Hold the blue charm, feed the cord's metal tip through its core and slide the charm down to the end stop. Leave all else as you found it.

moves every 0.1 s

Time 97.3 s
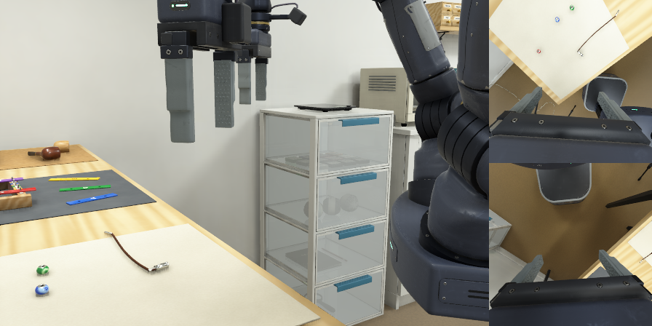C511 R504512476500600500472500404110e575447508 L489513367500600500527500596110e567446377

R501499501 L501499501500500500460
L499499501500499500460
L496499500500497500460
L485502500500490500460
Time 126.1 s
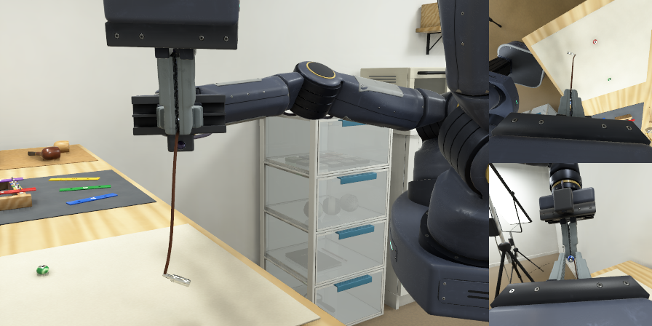C511 R483509367514500401401500486019e533506478 L483512362496597526400496500002e557448379

R501499502521500503500
R501499502514500502500
hold
R502499501501500501481
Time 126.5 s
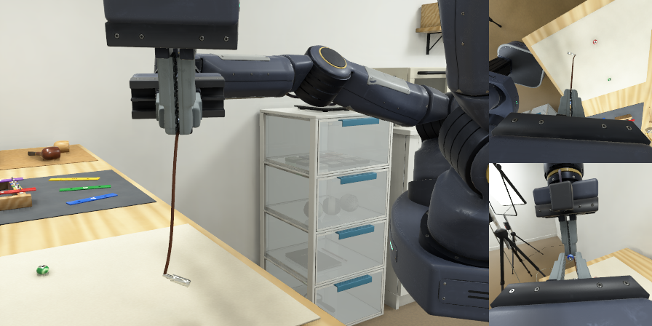C511 R483509367514517402401500486019e536500474 L483512362496597526400496500002e557448379

hold
R502499501500500500500
hold
hold
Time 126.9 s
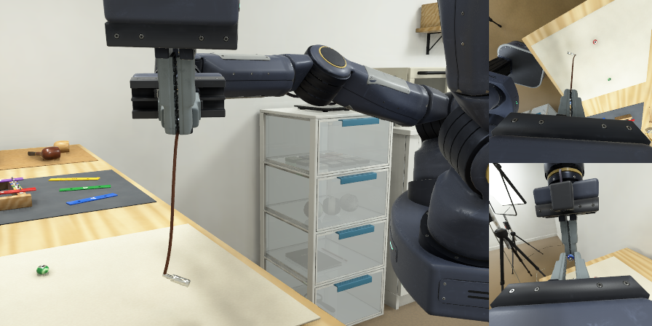C511 R483509367514517402401500486008e536499474 L483512362496597526400496500002e557448379

hold
hold
hold
hold
hold
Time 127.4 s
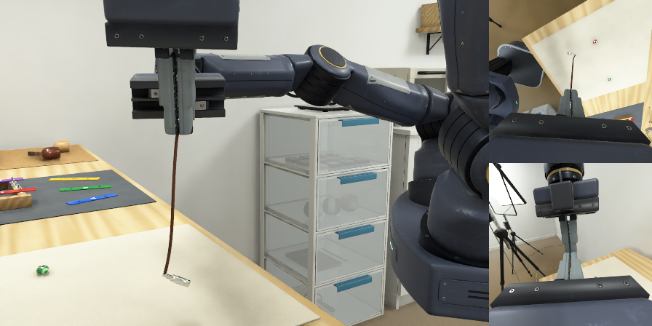C511 R483509367514517402401500486003e536499474 L483512362496597526400496500002e557448379

L501499501500501500519
hold
L501499501500500500500
hold
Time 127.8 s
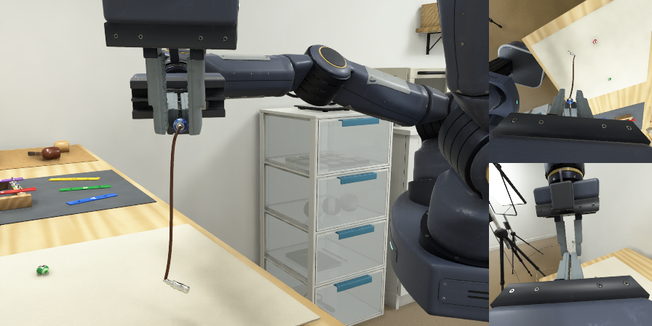C511 R483509367514517402401500486003e536499474 L483512362497597526400496500021e557448379

hold
hold
L501499502499498499500
L501499504496494498500
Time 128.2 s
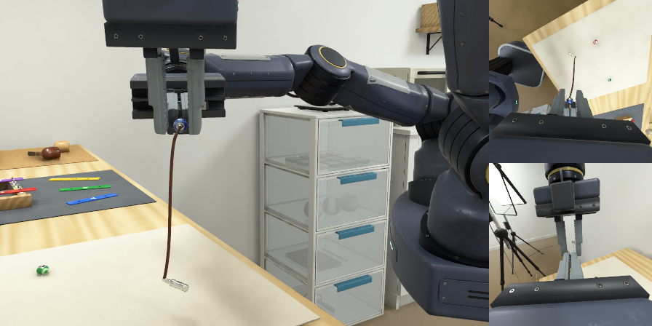C511 R483509367514517402401500486003e536499474 L483512362497597525400497498021e557448379

L501499506494492498500
L502498506494491498500
L502498505496493498500
L501499503498496499500
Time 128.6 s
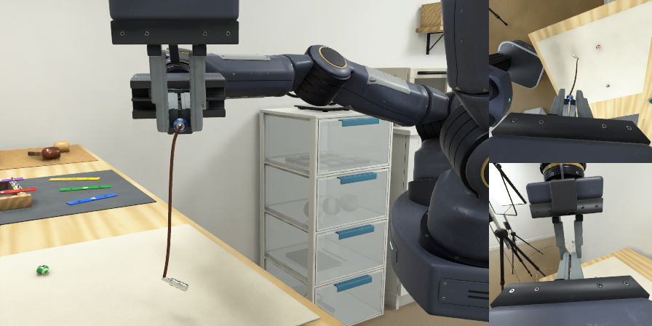C511 R483509367514517402401500486003e536499474 L483511364498598517401500487021e558447380

L501499501
hold
L501499500500500500489
hold
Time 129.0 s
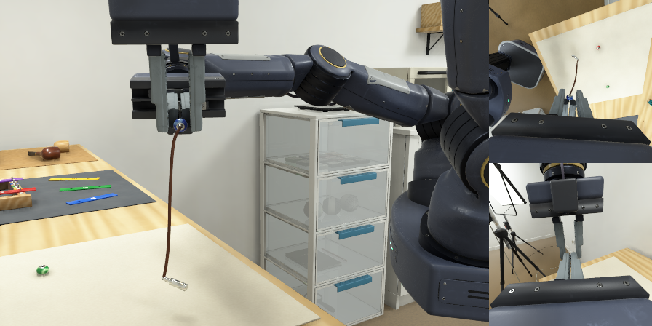C511 R483509367514517402401500486003e536499474 L483512364498599517401500486021e558447380

hold
hold
hold
hold
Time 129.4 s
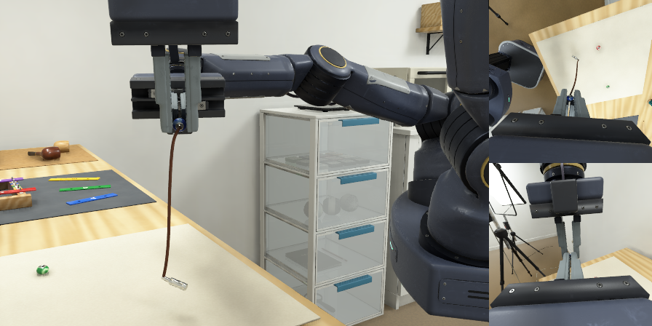C511 R483509367514517402401500486003e536499474 L483512364498599517401500486014e558447380

hold
R501501502 L501501500500500500497
R500505505501500500500 L501505499500500500497
R499510508 L501510496500500500497
R498514512503500501500 L501514493499500500506
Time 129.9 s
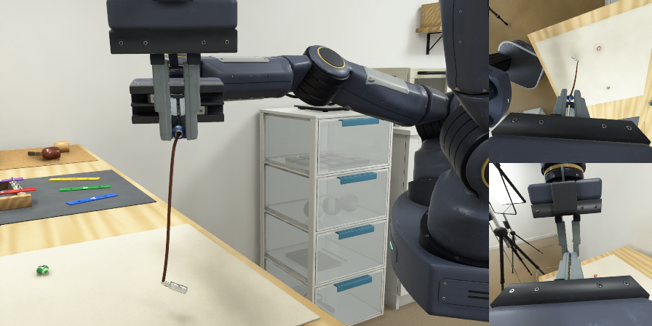C511 R482511369514518403401500486003e535499475 L483514363498598517401501486013e557447380

R497517514505499501500 L502517492499499500500
R496518515507499501500 L502519491
R497520515508499501500 L501520491499499500500
R497520516508499502500 L501520491498499500500
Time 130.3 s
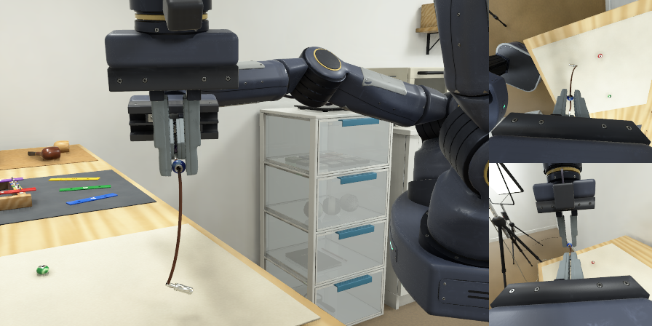C511 R480520374515527405401500485003e534500478 L483523359498599516401501485013e555448380

R496519515508499502500 L501519492498499500500
R496519515508499502500 L501519492
R497519515508499501500 L501519491499499500500
R497519515508499501500 L501519491498498500500
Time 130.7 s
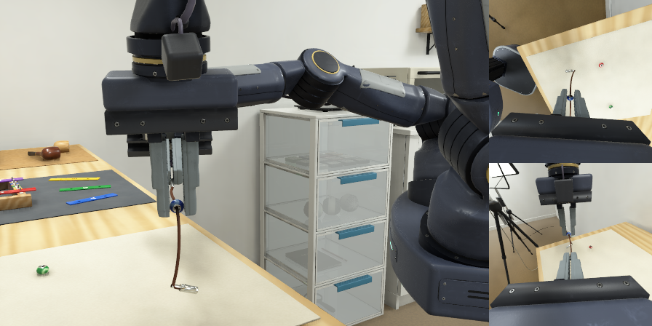C511 R478528381515538409401500483003e534501479 L483531355498599514401501484013e552450379

R497519515509499501500 L501519491
R497518513508498501500 L501517492
R498515511506499501500 L501515494499499500500
R500514509504499501500 L501514498
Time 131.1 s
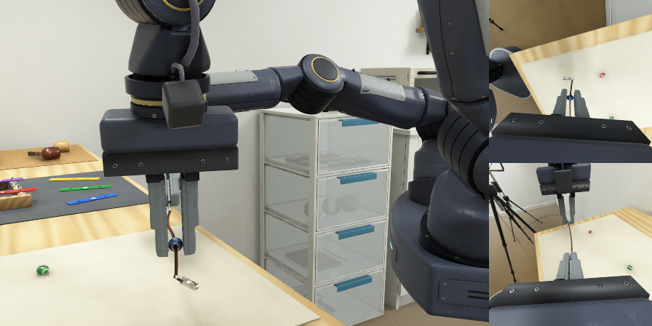C511 R476537386517548414402501481003e534503477 L483539352499599512402501482013e548452378

R500512508502500501500 L500513502
R500515509 L500514507
R499516514 L499516514
R498516518 L498516518
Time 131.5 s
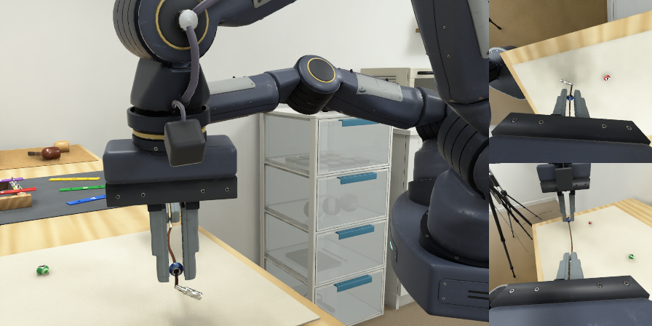C511 R475543390516550415402500481003e532504481 L482546354498599512402501482013e546453379

R498516519 L498517519
R498516517 L498515517
R499513514 L499512514
R500508509 L500508509
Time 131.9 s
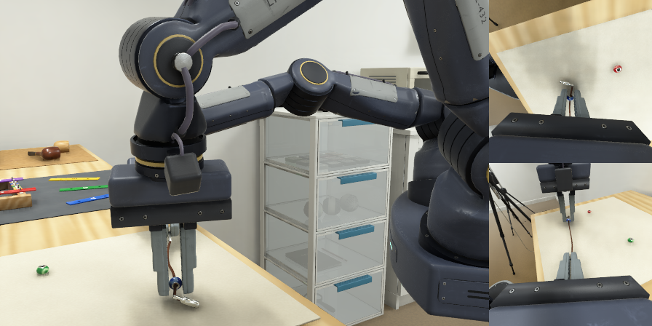C511 R474550397516550415402500481003e531505487 L481553361499599512402501482013e544454380

R501503504
R502501501
L501499500
R501499501
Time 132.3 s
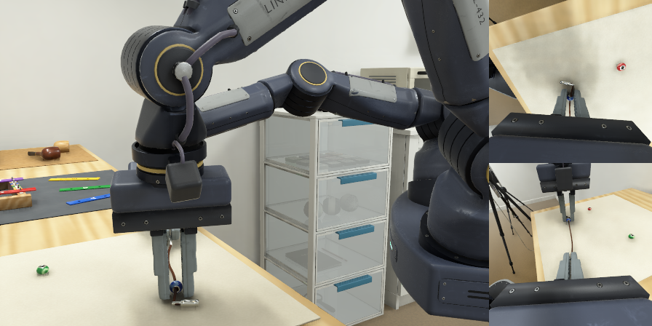C511 R474551398516550415402500481003e531505487 L481554362498599512402501482013e543454380

hold
hold
hold
hold
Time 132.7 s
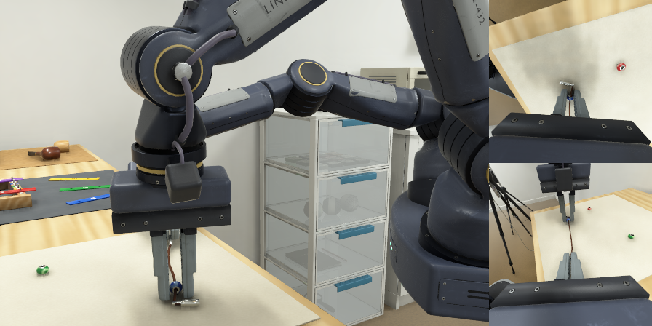C511 R474551398516550415402500481003e531505487 L481554362498599512402501482013e543454380

L501499499
L502499497
L502499496
L502498495
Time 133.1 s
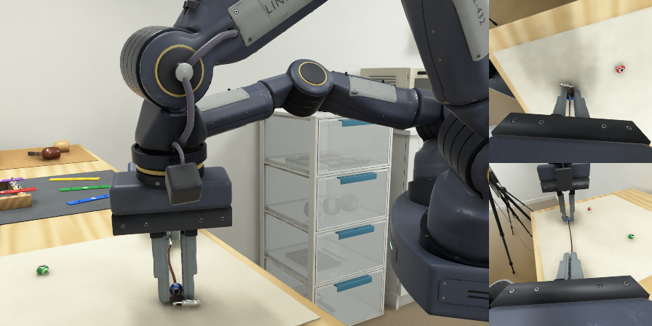C511 R474551398516550415402500481003e531505487 L481554361498599512402501482013e543454380

L502498495
L502499495
L502499495
L502499495
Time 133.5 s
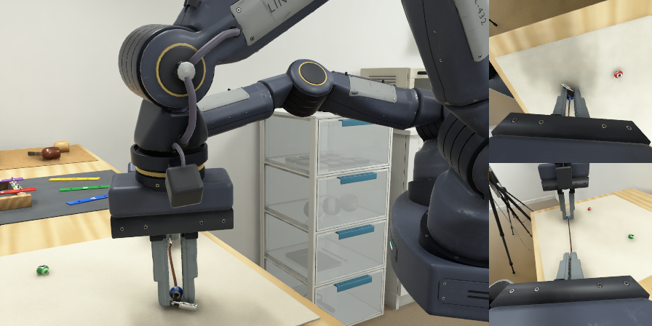C511 R474551398516550415402500481003e531505487 L482554359498599512402501482013e543454379

L502499496
L502499497
L502499497
L502499497
